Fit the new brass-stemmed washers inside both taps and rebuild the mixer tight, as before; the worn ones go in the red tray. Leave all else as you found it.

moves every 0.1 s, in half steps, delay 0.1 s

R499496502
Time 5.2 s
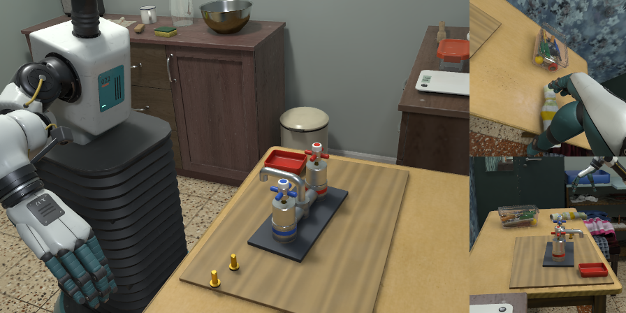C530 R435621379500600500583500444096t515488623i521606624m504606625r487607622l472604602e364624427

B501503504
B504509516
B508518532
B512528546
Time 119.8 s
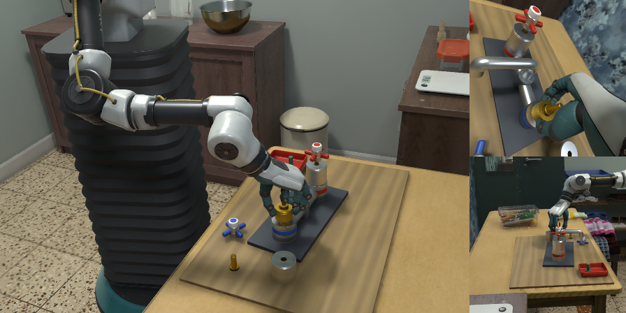C530 R515648448500600501599500516030t515525624i524570625m506569625r490542556l478542551e420591476

R499496502500584500500
R499498502500588500500
R499498502498594499500
R499496502498602501500
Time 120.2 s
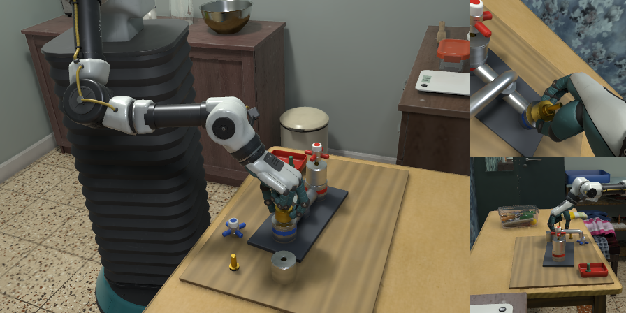C530 R515649448500600501590500457030t515525624i524570625m506569625r490542556l478542551e418599486

R499496502499606502500
R500496500499606502500
R500496500498604501500
R500496500498604501500
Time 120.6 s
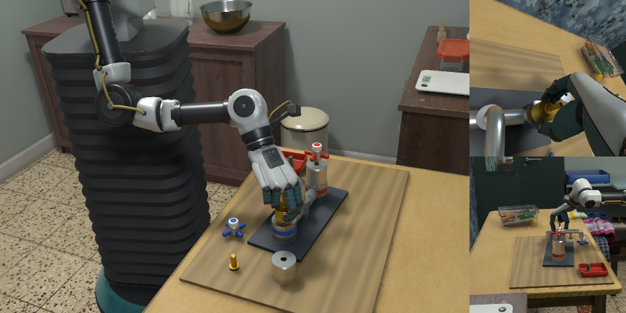C530 R515649448500600501538501407030t515524624i524570625m506569625r490542556l478542551e431606500

R500496500499604502500
R500496500500604500500
R499496502498604499500
R498496501499604502500
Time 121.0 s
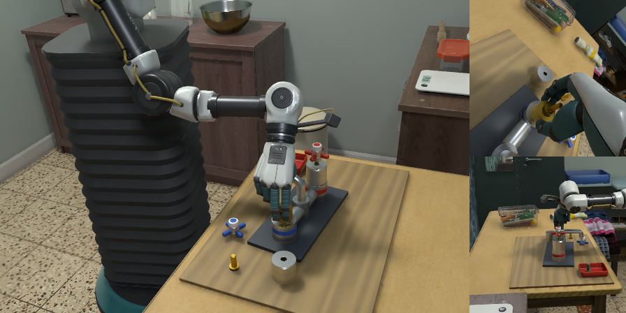C530 R516649448500600501464501407030t515524624i524569625m506569625r490542556l478542551e451601507

R498496501499596502500
R498496501500582500500
R498496501500556500500
R498496501500526500500
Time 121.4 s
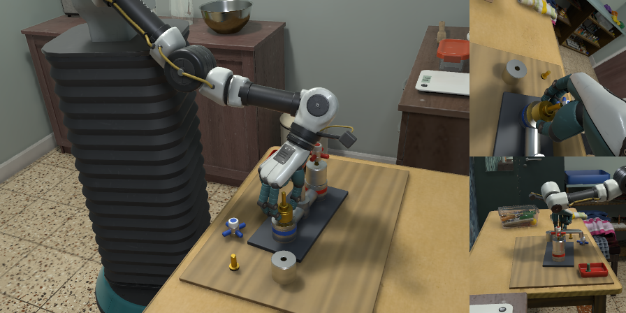C530 R516649448500600500413500451030t514524624i524569625m506569625r490542556l478542551e471586504

hold
hold
R498496501500494500500t502510498i500495499m500496499r500501500
R498496501500484500500t501503500i500499500m500499500r500501500
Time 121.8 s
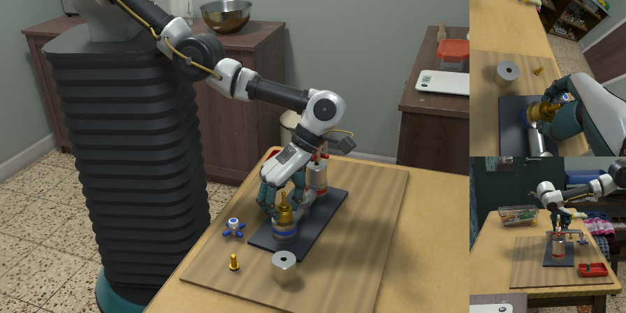C530 R516649448500600500408500461030t514524624i524569625m506569625r490542556l478542551e475582503

R497496503500460500500t500499500i500501500m500501500r500499500
R498496501500438500500t500497500i500503500m500503500r500499500
R498496501500416500500t500495500i500505500m500505500
R497496503501404498500i500504500
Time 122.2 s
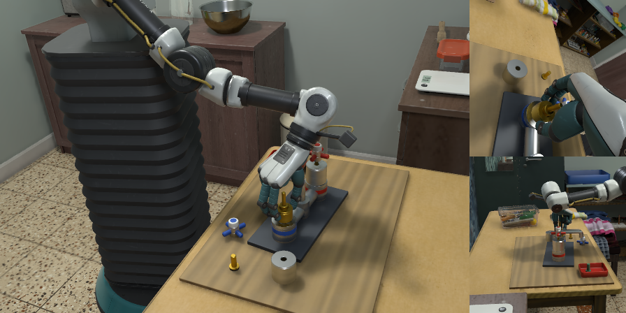C530 R516649448500600500421500438034t515522625i524571625m506571625r490542556l478542551e467591505

R497498503501398498500r500499502l500499501
R498496501498398499500r500498503l500499504
R499496502498396499500r500499506l500499503
R499496502500398500500l501499505
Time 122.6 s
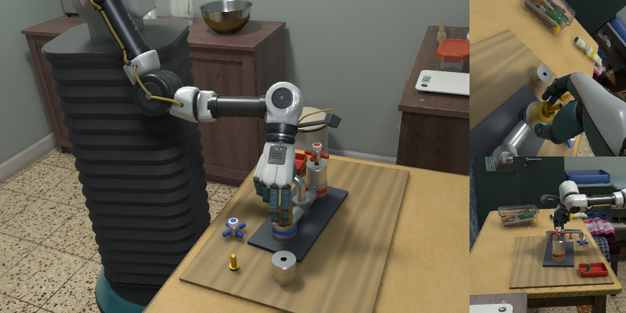C530 R515649448500600500481500402042t514518625i524575625m506575625r491541558l478541553e446603506

R499496502501398498500t501500500r500500503l500500503
R499496502501396498500r500500502l500500503
R499496502501398498500r500500502l500500502
R499496502500400500500r499500503l501499502
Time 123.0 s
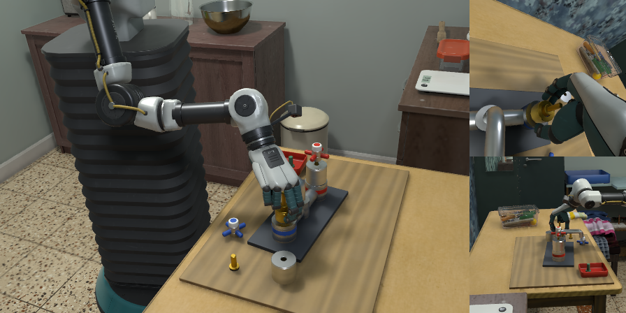C530 R515648448500600500553500415042t515518625i524575625m506575625r491540563l478540557e427605498

R501496502502404501500
R502496501502408499500
R500496500502412499500
R500496500502416499500
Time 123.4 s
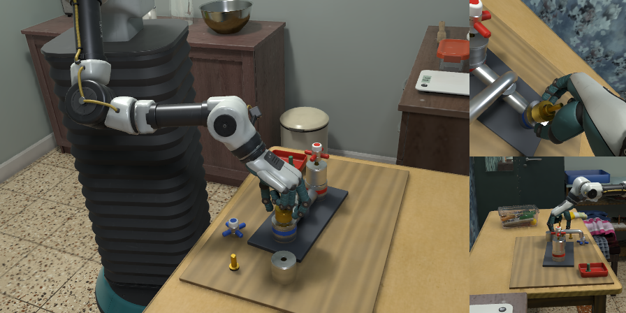C530 R515648448499600499595500470042t515518625i524575625m506575625r490540566l479539559e417597484

R502496501502418499500
R500496500502418501500
R500496500500418500500
R500496500500414500500
